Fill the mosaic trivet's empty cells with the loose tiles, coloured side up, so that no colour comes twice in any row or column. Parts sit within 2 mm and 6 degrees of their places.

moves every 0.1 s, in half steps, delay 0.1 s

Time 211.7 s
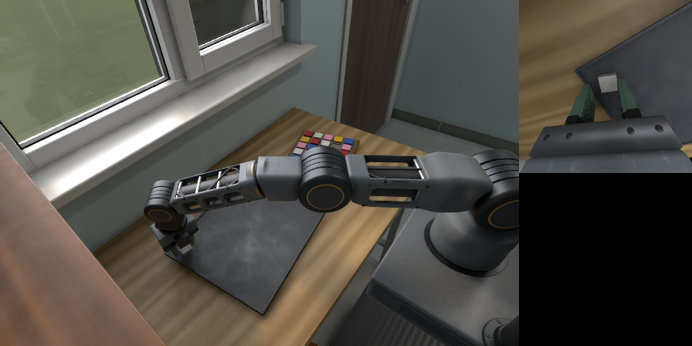C542 R432661369490599512578500562037e520596356

hold
R500504504
R501510508
R503516510
R503518508
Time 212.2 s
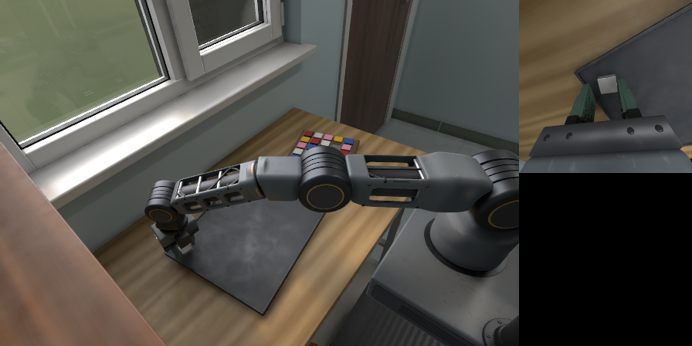C542 R432662370490599512578500562037e520597357

R502516504
R500512502
R500508500
R500506500
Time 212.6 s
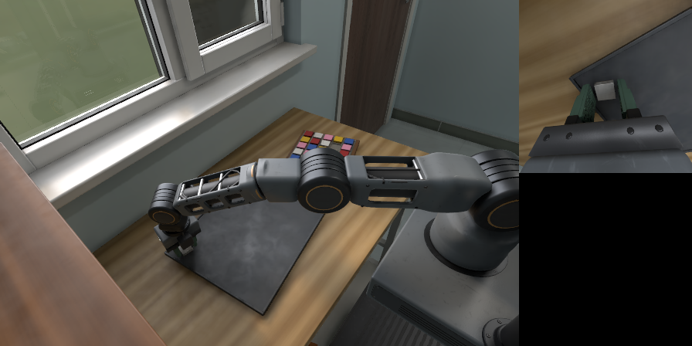C542 R432665371490599512578500562037e520599357

hold
hold
R500498500500502500488
hold
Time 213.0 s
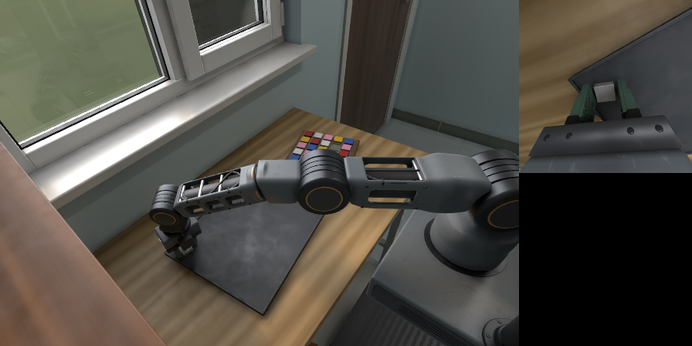C542 R432665371490599512579500562037e520599357

R500500500
hold
hold
hold
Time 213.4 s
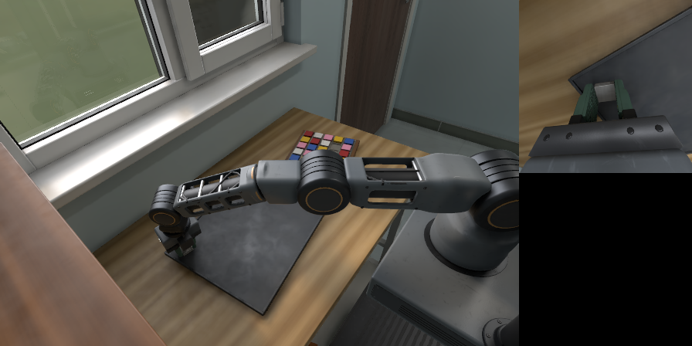C542 R432665371490599513579500561029e520599357

hold
R500500500500500500495
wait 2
R500490500
R502478502
R509458507500496500500
R521448517500494500500
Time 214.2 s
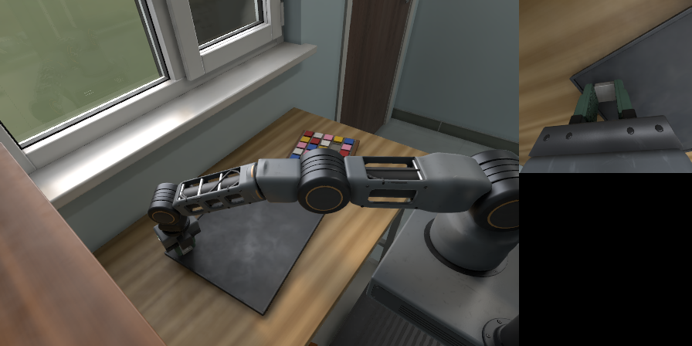C542 R433661371490599513578500562029e520594357

R542448533498494500500
R568460552498492498500
R582476565500490498500
R591490568500490498500
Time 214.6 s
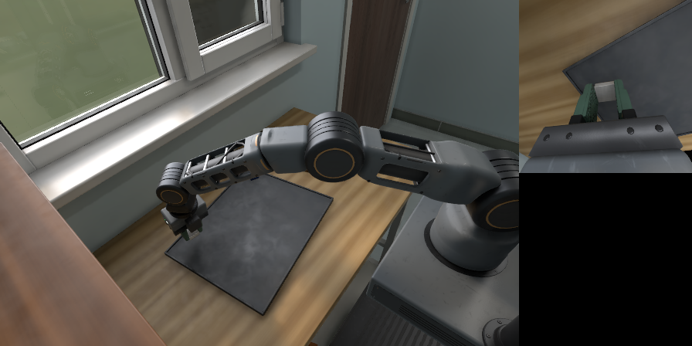C542 R444653381489599511574501567029e527572362

R591500568500490498500
R591502570500490500500
R591502570500490500500
R591500568500492498500
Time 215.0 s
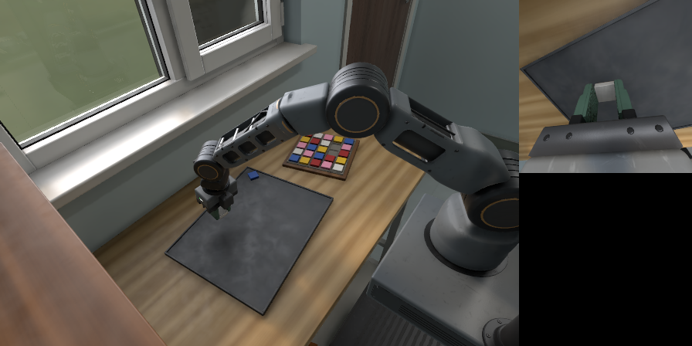C542 R463653396488599510569501572029e537558369

R591500568500492498500
R591500570500490498500
R589500570500490500500
R589500568500490500500
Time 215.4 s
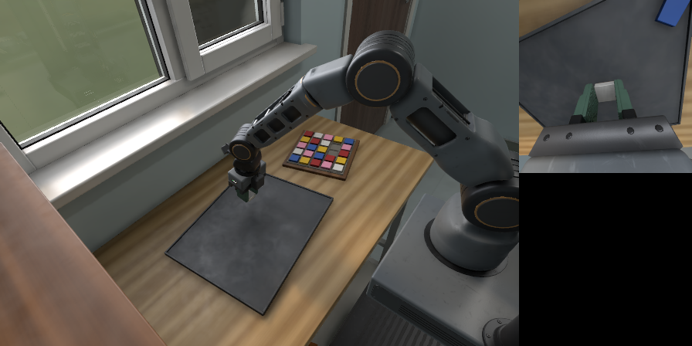C542 R482653410488599509564501577029e547550376

R589500568502490500500
R589498570502490500500
R589500570500490498500
R589500568500490498500
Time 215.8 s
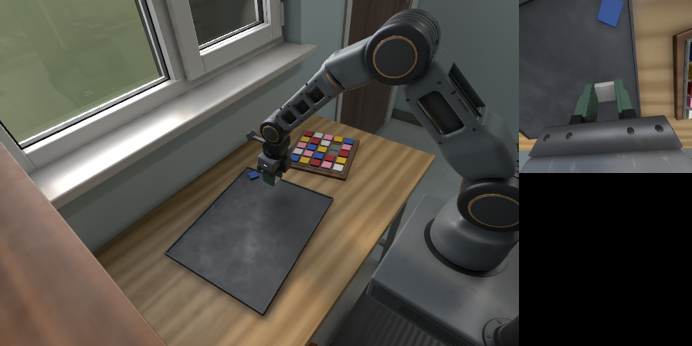C542 R498653423487599509559500581029e556546382

R589500568500490500500
R589500568500492500500
R589500570500492500500
R589500570500490500500
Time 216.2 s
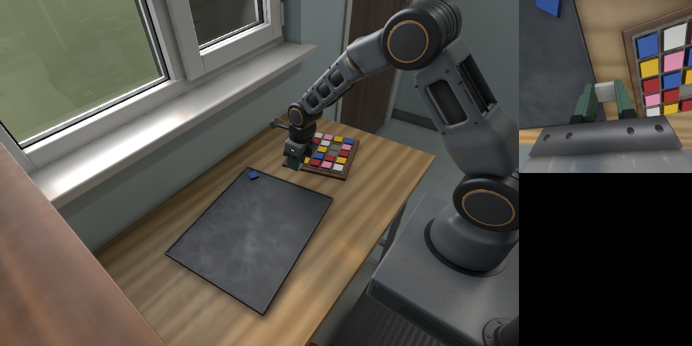C542 R519653439486599507553501585029e565545389

R589502570502490500500
R585504567502490500500
R578508561500490498500
R570510554500492498500
